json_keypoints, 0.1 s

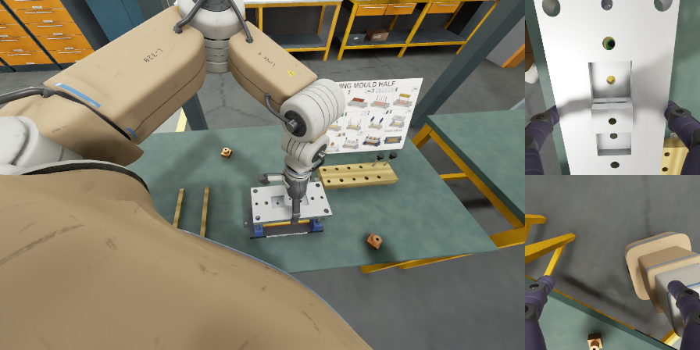R 289 -419 172, 0 0 -100, -94 34 0, 123, tips 0 -70 146, 0 69 147. L 313 113 160, 0 0 -100, 75 66 0, 103, tips 0 60 146, 0 -59 147. Base. Head 35 55. Camera 76 39 631, 47 33 -82, 58 -82 0
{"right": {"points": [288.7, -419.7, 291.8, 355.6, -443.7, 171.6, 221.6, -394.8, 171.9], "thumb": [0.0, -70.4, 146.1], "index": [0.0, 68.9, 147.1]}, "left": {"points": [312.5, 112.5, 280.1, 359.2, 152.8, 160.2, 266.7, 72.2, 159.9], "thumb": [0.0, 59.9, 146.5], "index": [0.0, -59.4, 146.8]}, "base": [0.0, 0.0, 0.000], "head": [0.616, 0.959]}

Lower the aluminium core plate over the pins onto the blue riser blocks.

{"right": {"points": [288.6, -419.5, 291.9, 355.5, -443.5, 171.8, 221.5, -394.6, 172.0], "thumb": [0.0, -70.3, 146.2], "index": [0.0, 69.7, 147.3]}, "left": {"points": [312.6, 112.5, 282.9, 353.8, 148.0, 163.1, 272.5, 77.1, 162.7], "thumb": [0.0, 18.5, 142.5], "index": [0.0, 1.7, 134.7]}, "base": [0.0, 0.1, 0.000]}
